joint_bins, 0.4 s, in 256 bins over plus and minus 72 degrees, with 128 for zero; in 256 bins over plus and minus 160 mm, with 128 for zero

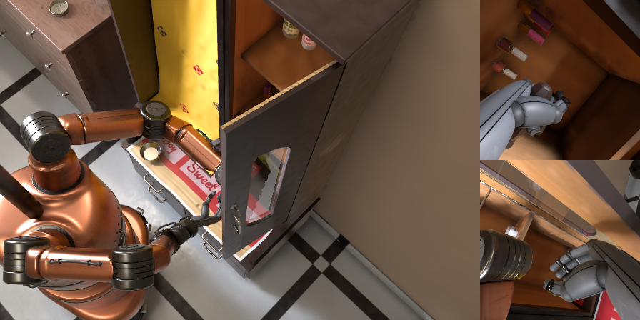R joints 0 59 4 121 148 63 -84, 512 58 914, 28 96 8, 86 -21 -46, 13, tips 12 27 104, 18 52 105, 3 52 105, -11 53 103. L joints 33 101 83 76 -53 -90 83, 654 233 1112, 27 28 92, -60 -70 39, 0, tips 29 -59 84, 18 -34 59, 4 -33 60, -5 -27 54. Torso joints 89. Camera 537 -463 2425, 3 39 -92, 100 -1 3

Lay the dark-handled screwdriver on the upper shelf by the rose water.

128 128 128 128 128 128 128 40 128 128 128 128 128 128 128 128 128 128 128 128 127 127 123 121 118 127 136 0 128 128 128 128 128 128 128 128 128 128 128 128 128
